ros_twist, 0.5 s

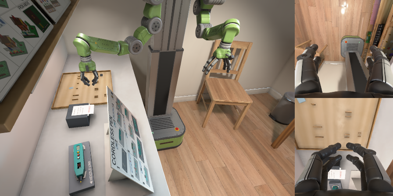R 213 -596 140, 1 1 -100, -5 100 1, 12, tips 19 -14 147, 18 14 147, -18 14 147, -18 -13 147. L 346 172 240, 0 0 -100, 0 -100 0, 126, tips 18 74 147, 18 -74 147, -18 -74 147, -18 74 147. Base. Camera 1128 -475 734, -75 21 -63, 23 97 5

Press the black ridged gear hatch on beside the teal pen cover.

right_twist: {linear: {x: -0.002, y: 0.001, z: 0.001}, angular: {x: 0.00, y: 0.00, z: 0.00}}
right_gripper: {position: 0.011}
right_thumb: {thumb_x: 0.000, thumb_y: 0.000, thumb_z: 0.000}
right_index: {index_x: 0.000, index_y: 0.000, index_z: 0.000}
right_middle: {middle_x: 0.000, middle_y: 0.000, middle_z: 0.000}
right_ring: {ring_x: 0.000, ring_y: 0.000, ring_z: 0.000}
left_twist: {linear: {x: -0.002, y: 0.000, z: 0.001}, angular: {x: 0.00, y: 0.00, z: 0.00}}
left_gripper: {position: 0.126}
left_thumb: {thumb_x: 0.000, thumb_y: 0.000, thumb_z: 0.000}
left_index: {index_x: 0.000, index_y: 0.000, index_z: 0.000}
left_middle: {middle_x: 0.000, middle_y: 0.000, middle_z: 0.000}
left_ring: {ring_x: 0.000, ring_y: 0.000, ring_z: 0.000}
cmd_vel: {linear: {x: -0.181, y: 0.002}, angular: {z: -0.007}}
